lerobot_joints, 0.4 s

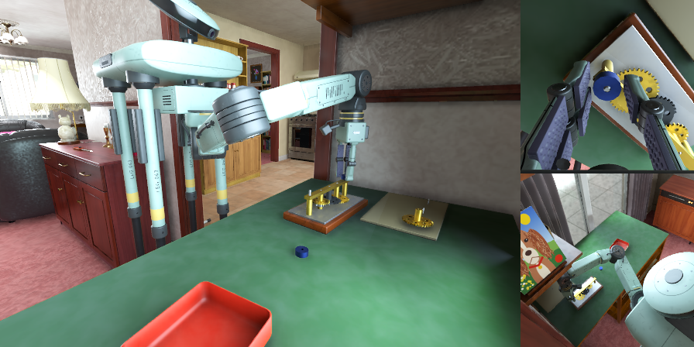R joints 29 104 -74 109 -71 100 -143, 616 210 895, 0 0 -100, 74 -68 0, 32. Torso joints 552. Base. Camera 931 -485 1083, -67 70 -25, 72 69 -1
{"j1.pos": 28.8, "j2.pos": 103.8, "j3.pos": -73.6, "j4.pos": 109.2, "j5.pos": -71.1, "j6.pos": 100.3, "j7.pos": -143.3, "grip.pos": 26, "t1.pos": 551.5, "forward.pos": 0.0, "left.pos": 0.0, "turn_left.pos": 0.0}

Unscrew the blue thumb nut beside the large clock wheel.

{"j1.pos": 30.8, "j2.pos": 110.8, "j3.pos": -78.1, "j4.pos": 109.3, "j5.pos": -66.4, "j6.pos": 93.6, "j7.pos": -93.6, "grip.pos": 26, "t1.pos": 551.2, "forward.pos": 0.1, "left.pos": 0.0, "turn_left.pos": 0.0}
